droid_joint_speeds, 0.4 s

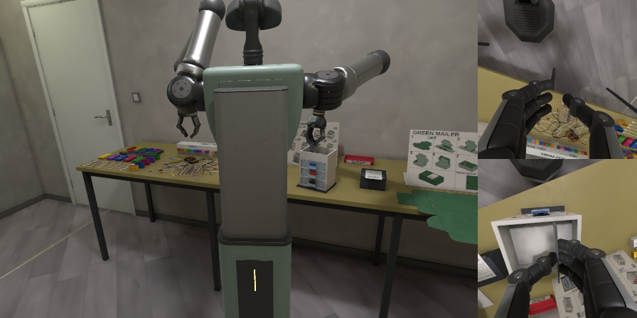R joints 110 46 -121 97 -65 12 82, 567 -282 234, 7 9 -99, 52 85 11, 0, tips 0 -7 144, 23 8 146, 0 7 146, -23 6 146. L joints 152 -16 146 133 30 26 80, 398 332 334, 1 1 -100, -1 100 1, 15, tips 0 17 144, 23 -15 146, 0 -16 146, -23 -15 146. Torso joints 837. Base. Camera -922 -54 659, 94 11 -32, 10 -99 -4

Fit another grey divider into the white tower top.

[-0.04, 0.05, 0.00, 0.01, 0.08, -0.02, -0.08, 1.00, 0.000, 0.000, 0.000, 0.000, 0.000, 0.000, 0.000, 0.000, 0.000, 0.000, 0.000, 0.000, 0.00, 0.00, 0.00, 0.00, 0.00, 0.00, 0.00, 0.87, 0.000, 0.000, 0.000, 0.000, 0.000, 0.000, 0.000, 0.000, 0.000, 0.000, 0.000, 0.000, 0.000, 0.000, 0.000, 0.000]
